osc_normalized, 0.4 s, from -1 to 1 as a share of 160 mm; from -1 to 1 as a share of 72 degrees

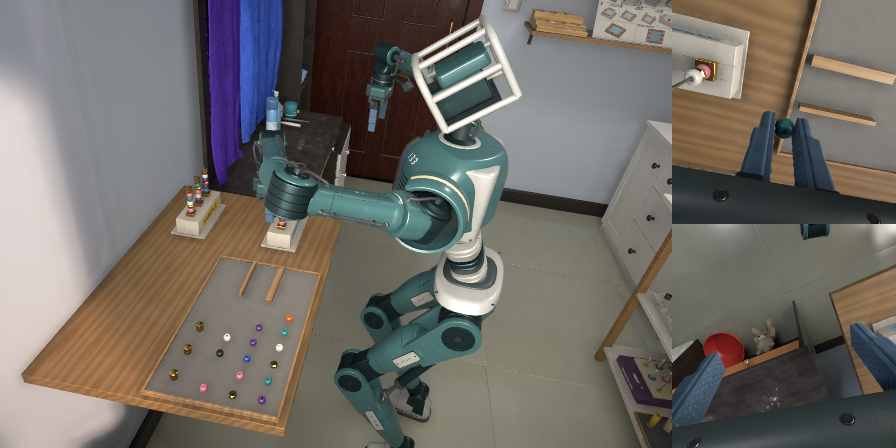R 302 -291 300, 0 0 -100, 0 100 0, 110. L 446 159 161, -1 1 -100, -19 98 1, 16. Base. Camera -13 1121 883, 23 -79 -57, -94 -34 10

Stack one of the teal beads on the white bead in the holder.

[0.000, 0.000, 0.000, 0.000, 0.000, 0.000, -1.00, 0.060, -0.474, 0.070, 0.000, 0.000, 0.000, 0.77, 0.000, 0.000, 0.000]
